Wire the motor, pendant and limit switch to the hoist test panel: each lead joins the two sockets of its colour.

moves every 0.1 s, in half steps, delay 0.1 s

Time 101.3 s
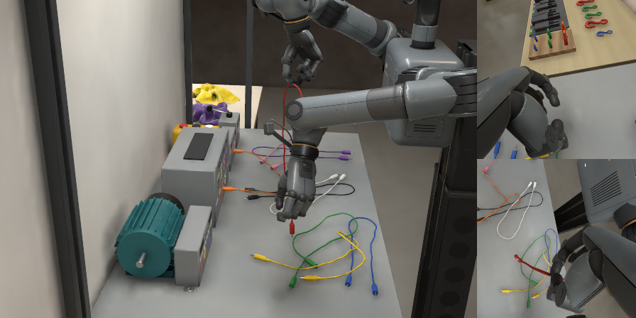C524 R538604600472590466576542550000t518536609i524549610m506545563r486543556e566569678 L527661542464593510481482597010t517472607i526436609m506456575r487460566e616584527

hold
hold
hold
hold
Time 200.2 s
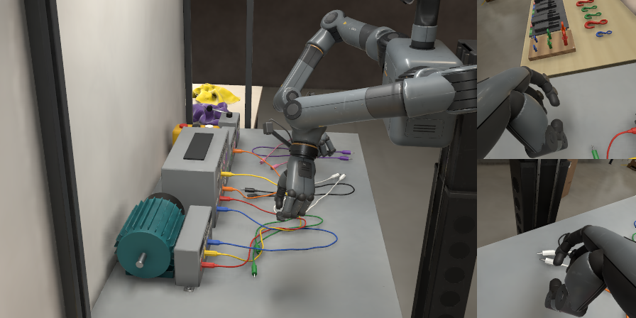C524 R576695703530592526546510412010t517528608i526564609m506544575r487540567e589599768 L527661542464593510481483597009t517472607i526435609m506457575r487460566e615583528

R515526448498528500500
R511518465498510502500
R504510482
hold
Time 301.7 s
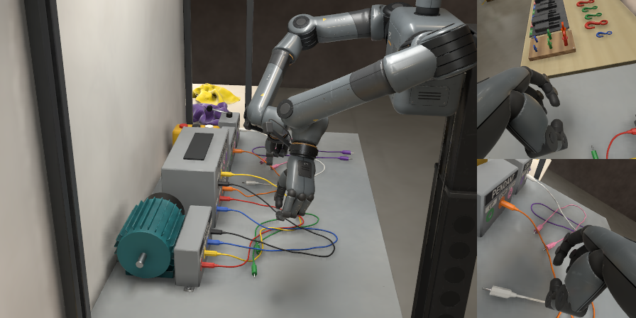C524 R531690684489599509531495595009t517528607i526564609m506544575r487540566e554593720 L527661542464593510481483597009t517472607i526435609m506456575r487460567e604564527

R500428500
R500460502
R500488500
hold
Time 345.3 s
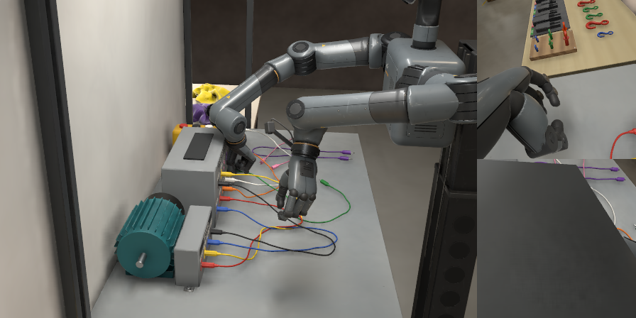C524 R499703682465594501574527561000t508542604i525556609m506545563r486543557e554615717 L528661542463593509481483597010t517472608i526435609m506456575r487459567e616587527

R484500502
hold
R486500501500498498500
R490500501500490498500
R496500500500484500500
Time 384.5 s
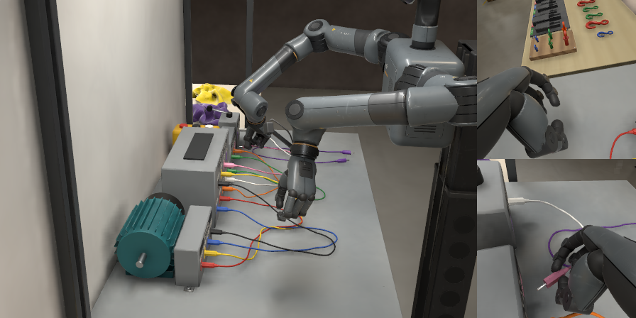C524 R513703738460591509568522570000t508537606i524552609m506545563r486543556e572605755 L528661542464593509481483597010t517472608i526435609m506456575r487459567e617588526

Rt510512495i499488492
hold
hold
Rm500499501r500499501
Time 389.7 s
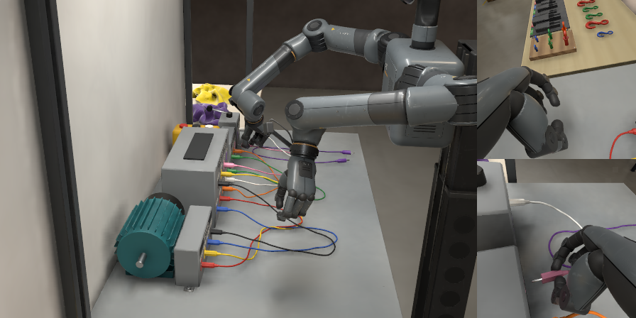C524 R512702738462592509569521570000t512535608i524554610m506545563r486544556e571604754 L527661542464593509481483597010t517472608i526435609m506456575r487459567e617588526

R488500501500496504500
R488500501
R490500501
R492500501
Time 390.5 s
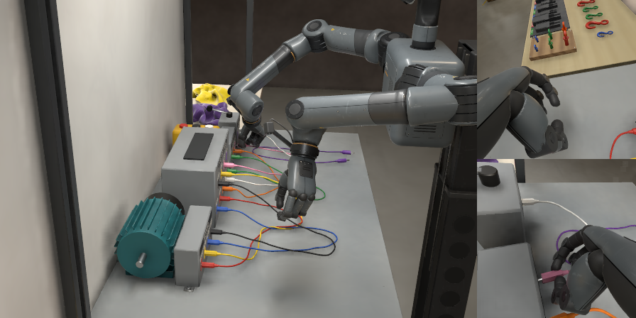C524 R509702738460591509566522572000t512535608i525554610m506545563r486544556e570604753 L528661542464593509481483597010t517472608i526435609m506456575r487459567e617588526

R496500500500502500500t508523487i498478482
R492498499500508500500t509524486i498477481
R488498497500514500500t510525486i498476480
R486500497500518500500
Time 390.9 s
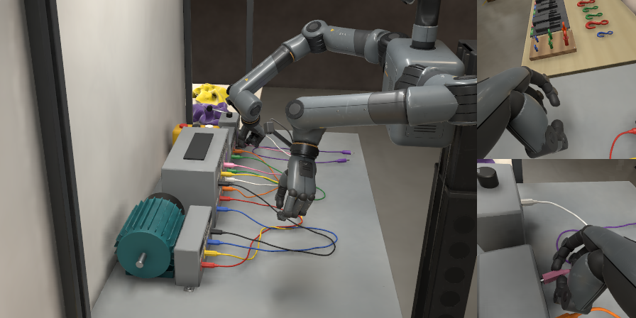C524 R508702738461591510569522569000t510537607i524554610m506545563r486544556e570605753 L528661542464593509481483597010t517472608i526435609m506456575r487459567e617588526

R484500496500518500500
R484500496500514500500
R482500496500508502500
R484500498
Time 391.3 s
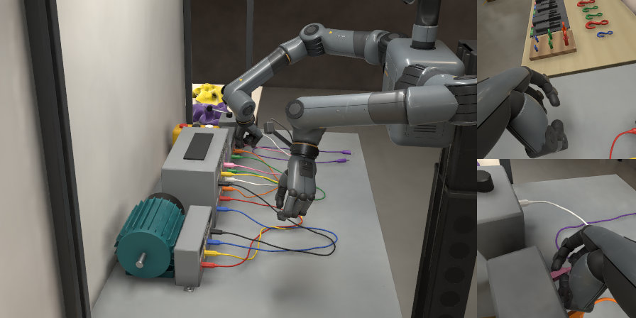C524 R506702739462591516577522560000t507541605i524553610m506545563r486544556e567608750 L528661543464593509481483597010t517472608i526435609m506456575r487459567e617588526

R482498498
R478500496498500500500
R476500496
R476500496
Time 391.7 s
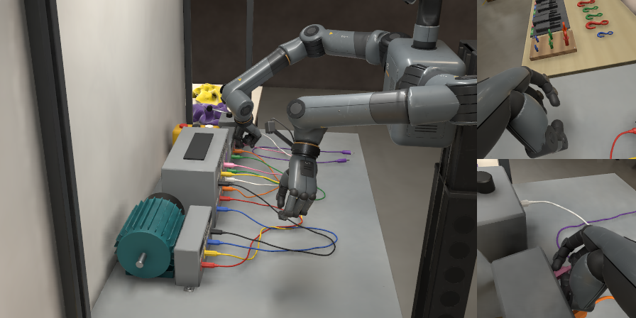C524 R505702739463592515578522559000t506543604i524553610m506545564r486544556e567608749 L528660543463593509481483597010t517472608i526435609m506456575r487459567e616588526

L494504499
R477500494
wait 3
R477500494
hold
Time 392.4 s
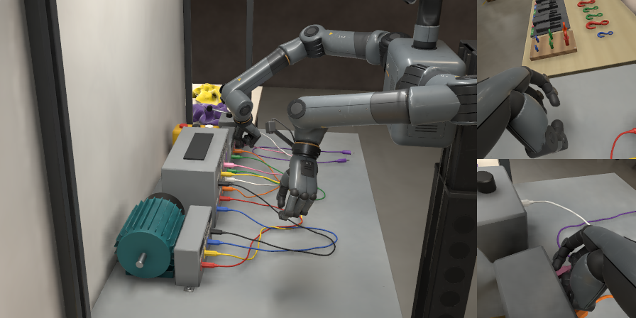C524 R504702739463591516578522559000t505544604i524554610m506545564r486544556e567608749 L528660542463593509481483597010t517472608i526435609m506456575r487459567e617588526

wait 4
R475500492
hold
hold
R475498490
R475500490
R477502490
R477504492t515518489i498474479
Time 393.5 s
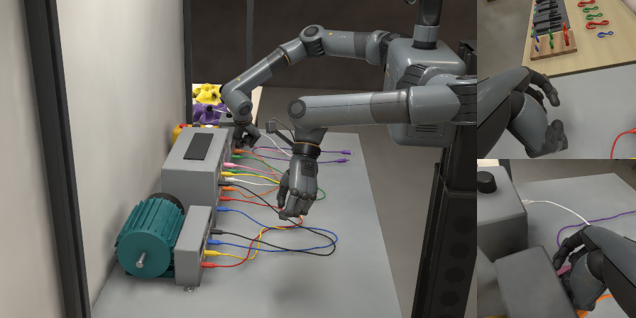C524 R504702739463591516578522559000t505544604i525554610m506545564r486544556e566609748 L528660543463593509481483597010t517472608i526435609m506456575r487459567e617588526

R478502496
hold
R482498498
R482496496
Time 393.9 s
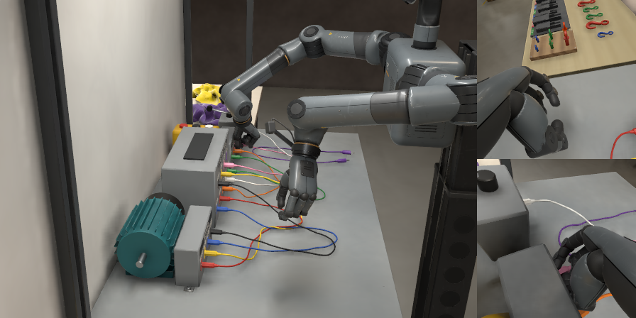C524 R504702739462591516578522559000t505544604i524554610m506545563r486544556e566608748 L528660542463593509481483597010t517472608i526435609m506456575r487459567e617588526

R481496494
R481498494
hold
R481500494
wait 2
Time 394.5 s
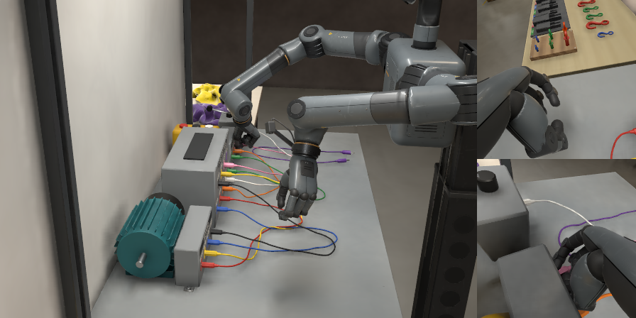C524 R504702739462591516578522559000t505544604i524554610m506545563r486544556e566608748 L528660542463593509481483597010t517472608i526435609m506456575r487459567e617588526

R489500495500490500500
R496500496500480500500
R500500498500480498500
R504500498500482498500
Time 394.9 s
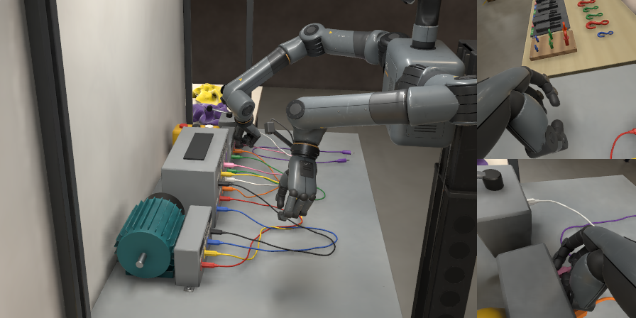C524 R504702739461591512572522566000t505543605i524554610m506545563r486544556e568607750 L528661542464593509481483597010t517472608i526435609m506456575r487459567e617588526

R504500498 L498500500
hold
R502500498t515521487 L498500500500502500500
hold
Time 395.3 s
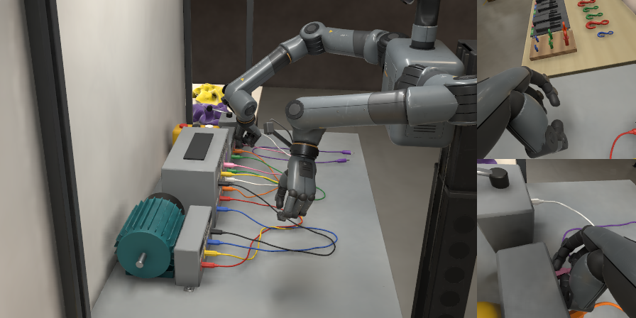C524 R504702739461591510569522569000t506541605i524553611m506545563r486544556e568606751 L528661542464593509481483597010t517472608i526435609m506456575r487459567e617588526

L500500500
Rt512517491i499480485
Rt504506498i499492496
Rt500499500i500501500
hold
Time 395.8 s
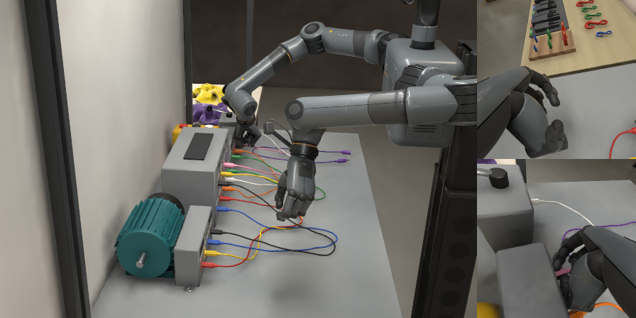C524 R504702739461591510569522569000t506540606i524553611m506545563r486544556e568606751 L527661542464593509481483597010t517472608i526435609m506456575r487459567e617588526

Rt501499499i500502499
R500500498t501499499i500502499 L502500500
Rt503495500i501506499m500500502r500499502
Rt506488502i501511498m500500506r500498505 L502500498
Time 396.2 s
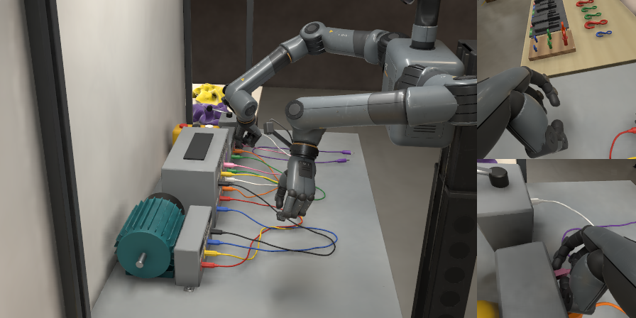C524 R505702738461591510569522569000t506537606i525557611m506545563r486543556e568606751 L527661543464593510481483597010t517472608i526435609m506456575r487459567e617588526

Rt509486503i501511498m500498507r500497506
Rt509493501i501505499m500499508r500498507
Rt508497501i500500499r500499505
R494498499t508498501i500498500m500501504r500500504 L498500500
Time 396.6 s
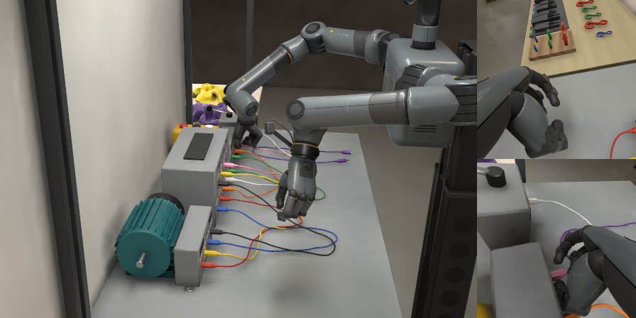C524 R506702738461591510569522569010t512529607i526567609m506543571r487540563e569606751 L528661542464593510482483597010t517472608i526435609m506456575r487459567e617588526

R498496500t508497501
R518484500t508496501m500500502
R542470500t507496501r500500501
R572462495500514500500t503498501
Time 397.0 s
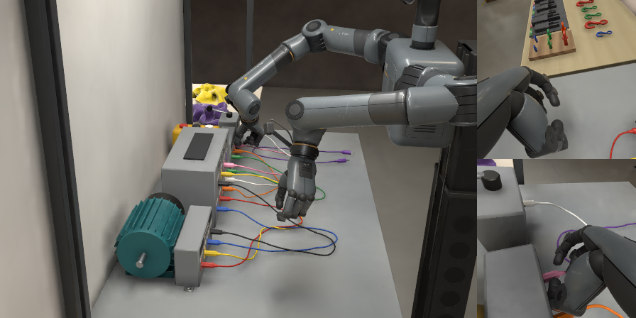C524 R510699738460591510568522569011t521526608i526565609m506544575r487540566e571603755 L527661542464593510481483597010t517472608i526435609m506456575r487459567e617588526

R590460492500528498500t498501500
R586468494502546498500t496502500
R576480497502562496500
R566492502502570496500
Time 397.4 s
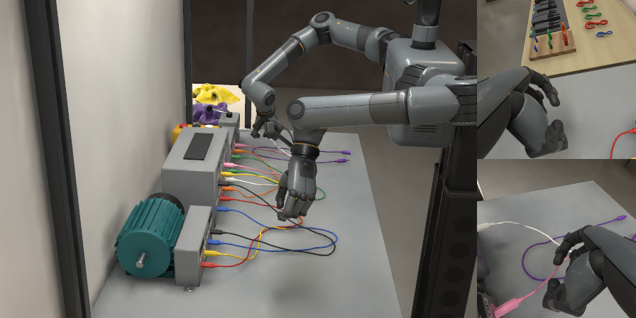C524 R528692737466591523587521545010t518527608i526565609m506544575r487540567e578599760 L528661542464593510481483597010t517472608i526435609m506456575r487459567e617588526

R561498506502570496500
R559500506502570496500
R557500507500572496500
R553502507500570496500e524506518
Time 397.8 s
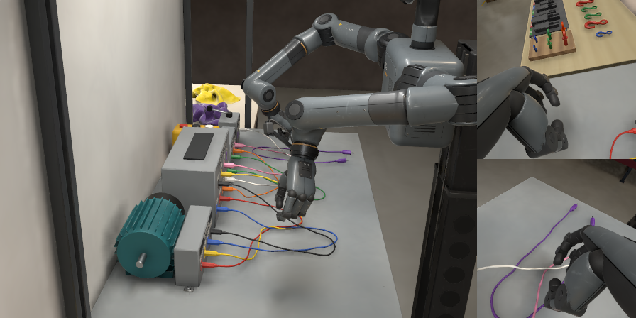C524 R542692739485592537598519494010t518528608i526565609m506544575r487540567e582601764 L527661542464593510481483597010t517472608i526435609m506456575r487459567e617588526

R549504509500570496500e528502519
R547506510500570496500
R547506510498568496500
R547504512498568496500
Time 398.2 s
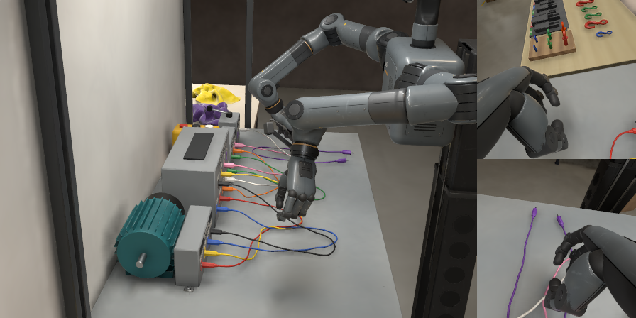C524 R552693740505592539585516451010t518528608i526565609m506544575r487540567e588602768 L527661542464593510481483597010t517472608i526435609m506456575r487459567e617587526

R547504512498568496500
R547504512498570498500
R549506511496570498500
R551506513496570498500
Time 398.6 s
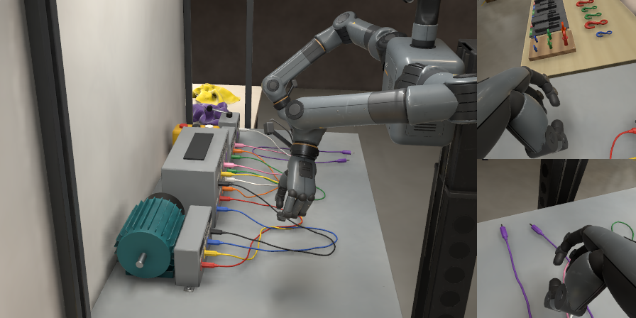C524 R563694742526592529549514414010t518528608i526565609m506544575r487540567e600601774 L527661542464593510481483597010t517472608i526435609m506456575r487459567e617587526

R551506513496568498500
R554508515496570498500
R556510515496568500500
R560512516496568500500
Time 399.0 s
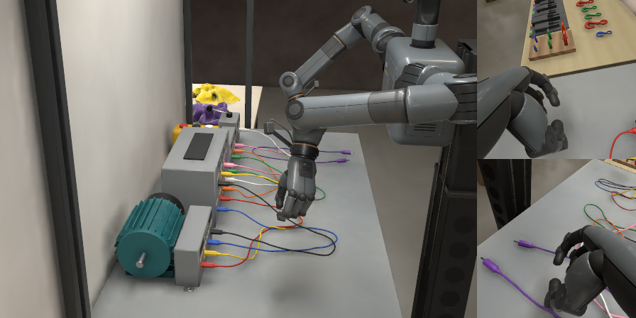C524 R574696745538592509499511401010t518528608i526565609m506544575r487540567e617596777 L527661542464593510481483597010t517472608i526435609m506456575r487459567e617587526

R564514516496568500500
R566516516496564500500
R564516514498554502500e563468482
R553516513500534502500
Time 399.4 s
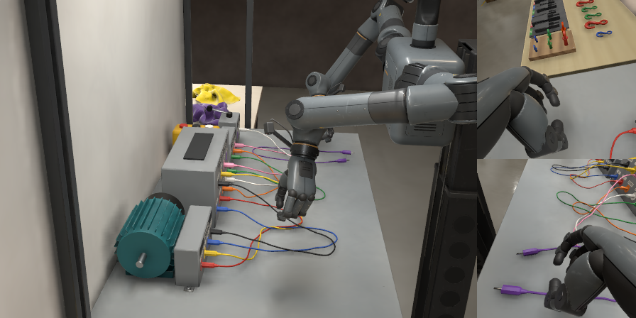C524 R590699748537592487448508415010t518528608i526565609m506544575r487540567e637586775 L528661542464593509481483597010t517472608i526435609m506456575r487459567e617588526

R539512508
R522506504498502500500
L498500500500498500500
hold
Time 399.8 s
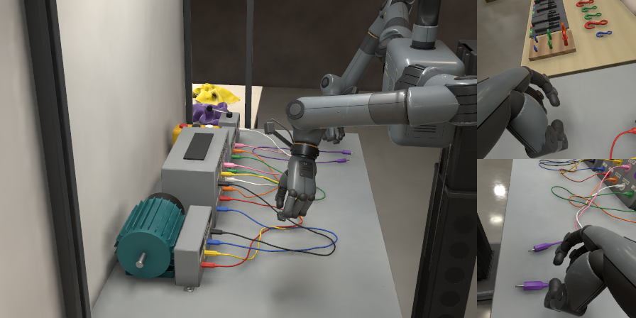C524 R595701749535592483442507419010t518528608i526565609m506544575r487540567e640585773 L527661542464593509481483597010t517472608i526435609m506456575r487459567e617588526

hold
R514516497502498500500
R526532494
R526540494500498498500
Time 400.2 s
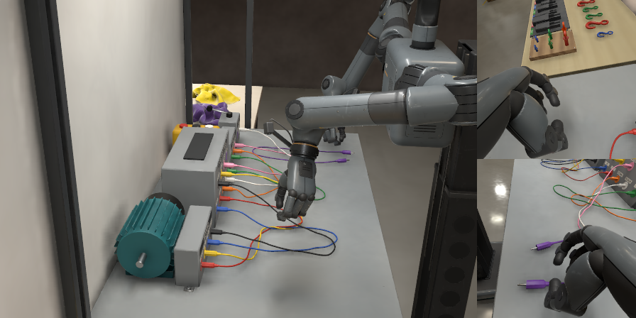C524 R597703748535592485443508418010t518528608i526565609m506544575r487540567e639585774 L528661542464593509481483597010t517472608i526435609m506456575r487459567e617588526

R518540496
R508534497500498500500
R504526500
R502516500
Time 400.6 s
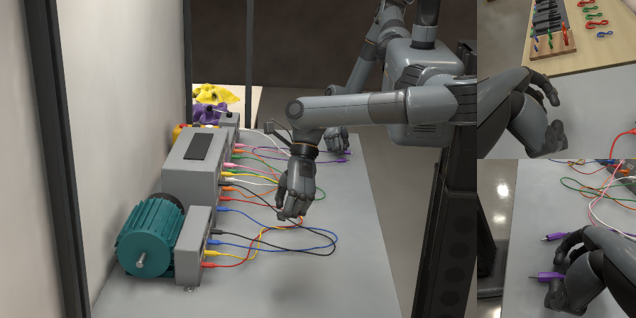C524 R600711747536592485444508417010t518528608i526565609m506544575r487540567e636589775 L527661542464593509481483597010t517472608i526435609m506456575r487459567e617588526

R500510500
R500506500
Rt500502500i500498500
Rt500505498i500495498m500500497r500500498
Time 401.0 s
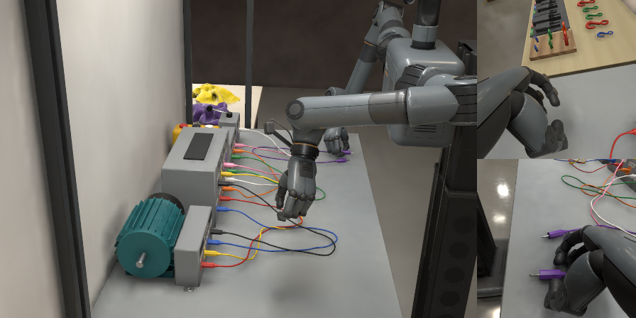C524 R601713747536592485444508417010t518528607i526565608m506544575r487540567e634590776 L528661542464593509481483597010t517472608i526435609m506456575r487459567e617588526

Rt500508497i499492497r500500497
R500504502t500508497m500500497 L500500502
Rt500504500i500497500m500500497r500500497
Rt499498502i500502502m500500497r500500497
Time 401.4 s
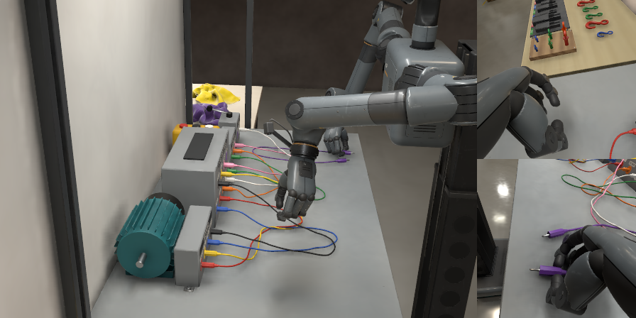C524 R601713747536592485444508417001t518533605i525559606m506544572r487540564e634591776 L528661542464593509481483597010t517472608i526435609m506456575r487459567e617588526

Rt499498502m500500497
Rt500507498i499494498r500501498
Rt502516493i499485492m500500498r500501498
Rt503523488i498480487m500500497r500501498
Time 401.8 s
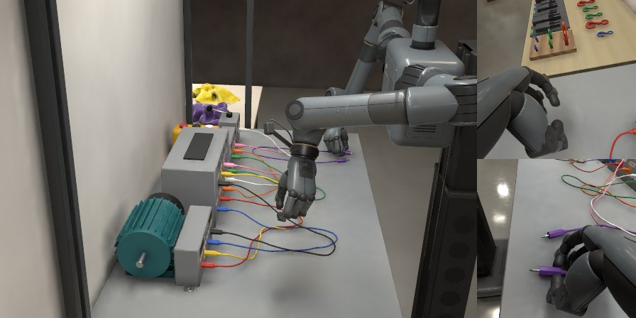C524 R601713747536592485444508417000t518534605i525557607m506544568r487541561e634591776 L528661542464593509481483597010t517472608i526435609m506456575r487459567e617588526

Ri498481488r500501497
Rt504522489m500500497
Rm500501498r500501498
Ri498481488m500501498
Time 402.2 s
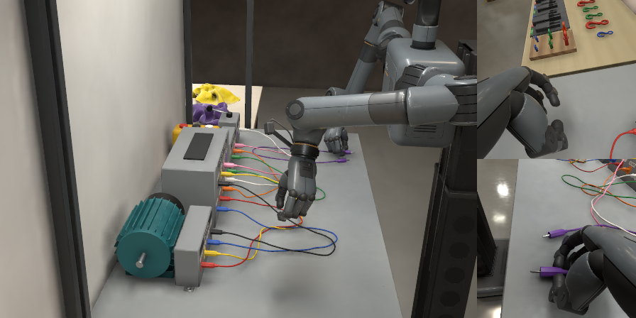C524 R601713747536592485444508418000t516536605i525557607m506544565r486543558e634590776 L528661542464593509481483597010t517472608i526435609m506456575r487459567e617588526

Rt505522488r500500499
R498500500
R496482502
R492462503500496500500t506522488i498480486
R480444500500474500500t507518491i499482489m500501499r500501499
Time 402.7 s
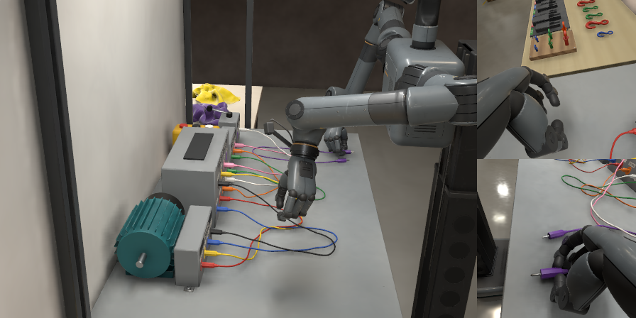C524 R600712748536592485444508417000t514537606i525557608m506545564r486542557e635590776 L528661542464593509481483597010t517472608i526435609m506456575r487459567e617588526

R466440501500452500500t507514494i499486492m500501498r500501498
R455448508502438500500t506511495i499488494
R445460511504430500500t506514493i499486492
R443474511504428500500t507517491i499484490m500500501r500500501
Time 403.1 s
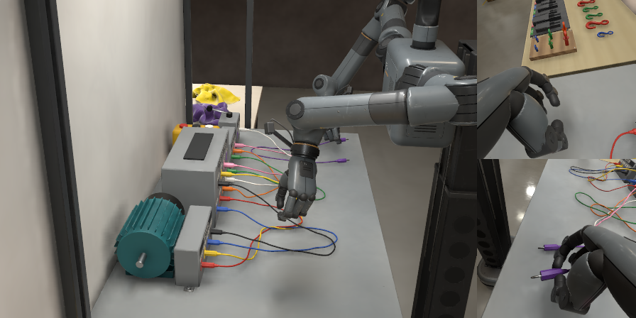C524 R594700749538593497472508404000t514536606i525557608m506546562r486543555e635588775 L528661542464593509481483597010t517472608i526435609m506456575r487459567e617588526

R445482509504428500500t507520489i499482487
R446486507502428500500t507522487i498480485
R446490507502428500500t507522486e428526501
R449494509502428502500e427520495
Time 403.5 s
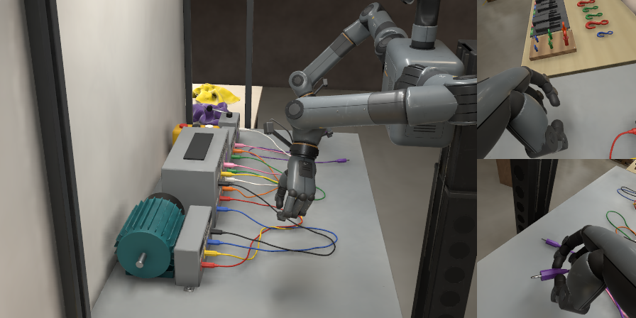C524 R582695752532593519525511404000t513537606i525556608m506546563r486543556e622594777 L528661542464593509481483597010t517472608i526435609m506456575r487459567e617588526

R451496509502428502500t509521487m500499500
R455498508502428502500t509519489i498481486
R455498508502428504500t510520489
R455500510500428504500t510521488i499480485
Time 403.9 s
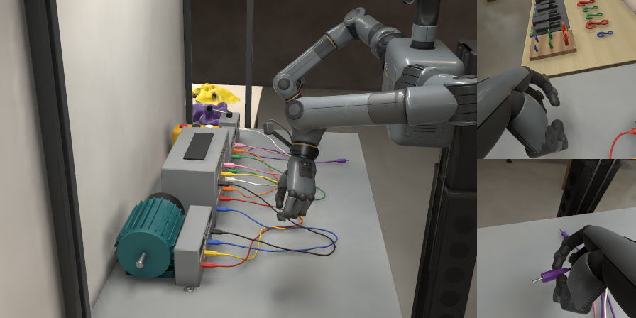C524 R569694755513593535576513436000t511538605i525556608m506545563r486543556e606599775 L527661542464593509481483597010t517472608i526435609m506456575r487459567e617588526

R455502510500428504500t510519489i499481486
R453502511500430504500t509517490i499483488
R453502511500430502500t509518490
R453502511500430502500t510520488i499481486e477494490
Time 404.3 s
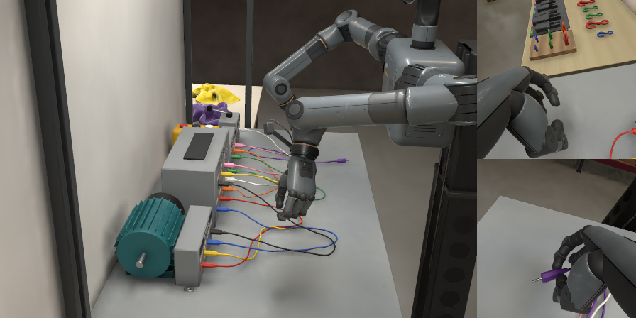C524 R560694757493593536596515478000t512538606i525556608m506545563r486543556e601600774 L528661542464593509481483597010t517472608i526435609m506456575r487459567e617588526

R451502513498428504500t510521488i499480485e483488492
R447502513498428504500
R447504513498430502500
R443506513498428502500
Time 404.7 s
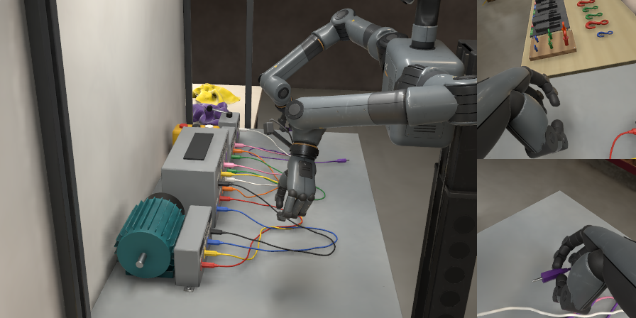C524 R548695759474593526594518530000t512538606i525556608m506545563r486543556e597598772 L527661542464593509481483597010t517472608i526435609m506456575r487459567e617588526

R437506514496430502500
R429506513496432500500
R423510513498436500500
R421518510498460502500
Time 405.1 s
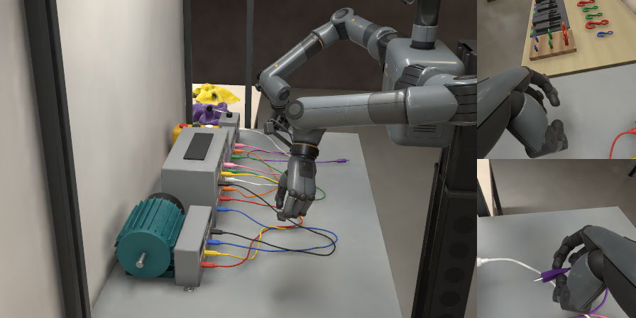C524 R534697761464593507565519573000t512538606i525556608m506545563r486543556e597597772 L528661542464593509481483597010t517472608i526435609m506456575r487459567e617588526

R422524507
R440526504500498500500
R464526501500500500500
R486516501
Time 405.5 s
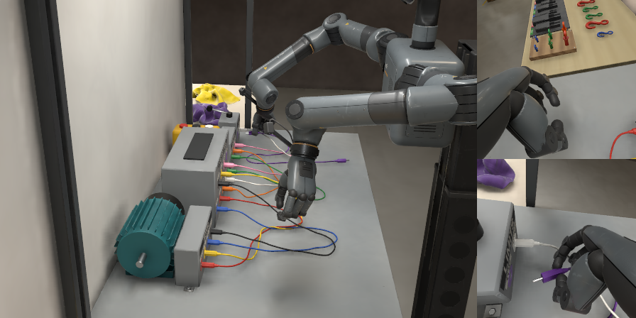C524 R517702763464593500550520584000t512538606i525556608m506545563r486543556e587603768 L527661542464593509481483597010t517472608i526435609m506456575r487459567e617588526

Rt510518490i499482488
R502498500t509514493i499486491m500501498r500500499
Rt508509496i499490494
Rm500500499
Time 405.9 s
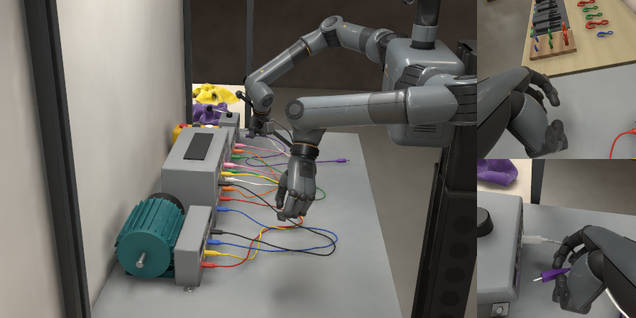C524 R516703763463593500551520584000t512537606i525556608m506545563r486543556e587604767 L528661542464593509481483597010t517472608i526435609m506456575r487459567e617588526

Ri499490494m500500501
hold
hold
hold
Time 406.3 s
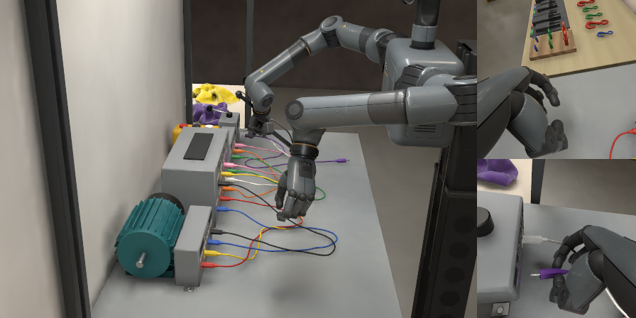C524 R516703763463593500551520584000t515536607i525557608m506545563r486543555e587604767 L527661542464593509481483597010t517472608i526435609m506456575r487459567e617588526

hold
hold
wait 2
R496500500500506500500
R492500501500510500500
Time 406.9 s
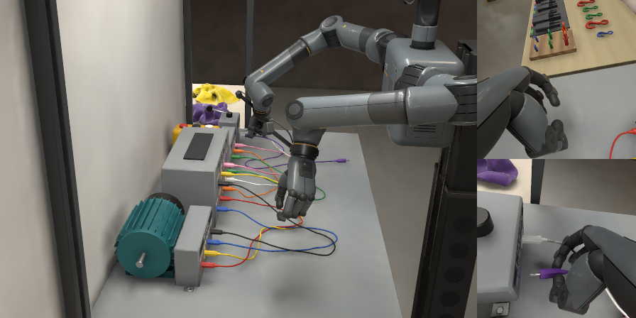C524 R516703763463593500551520584000t515536607i525557608m506546563r486543555e587604767 L527661542464593509481483597010t517472608i526435609m506456575r487459567e617588526

R488500501500510500500
R486500501500506500500
R486500501500504500500
R490498501
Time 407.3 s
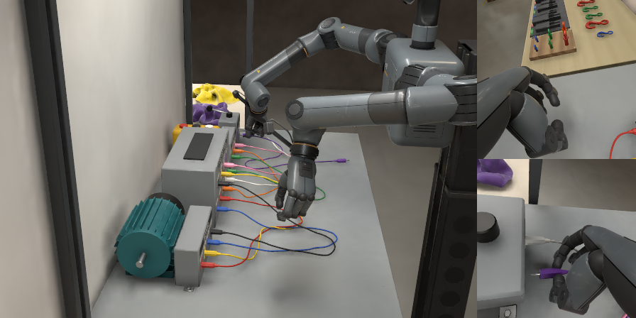C524 R513703763463593502556520580000t515536607i525557608m506546563r486543555e584605766 L527661542464593509481483597010t517472608i526435609m506456575r487459567e617588526

R490498501
R490500501
hold
Rt504512494r500500501
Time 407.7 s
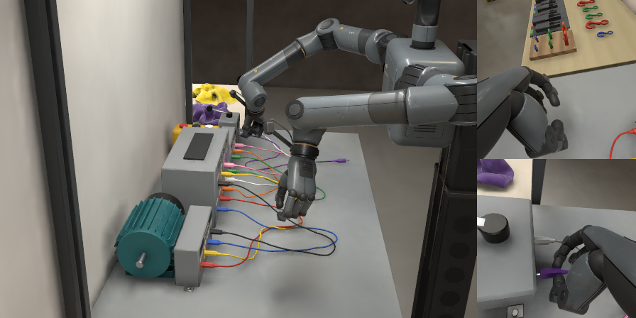C524 R511703763463593502557520580000t515536607i525557608m506546563r486543555e583606765 L528661542464593509481483597010t517472608i526435609m506456575r487459567e617588526

Rt504515493i499487492
Rt505517491i499485490
R498500500t505516492i499486491
R494500499500508500500t504511495i499489494m500500499r500500499
